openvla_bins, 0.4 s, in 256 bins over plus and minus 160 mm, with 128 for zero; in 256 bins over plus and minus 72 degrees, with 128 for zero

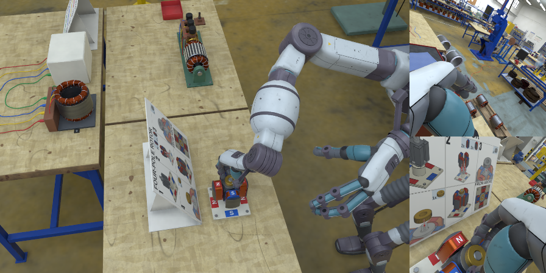R 91 148 1336, 1 64 77, -57 -63 53, 34, tips 20 30 153, 34 86 154, 8 84 154. L 250 89 832, -83 19 52, 21 -77 61, 119, tips 21 14 152, 30 -130 154, 6 -130 154. Base. Camera 1267, 0 -65 -76

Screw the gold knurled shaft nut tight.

128 129 129 128 81 72 92 128 124 128 128 132 128 128 132 128 128 128 128 128 128 128 255 128 128 128 128 128 128 128 128 128 128 128 128
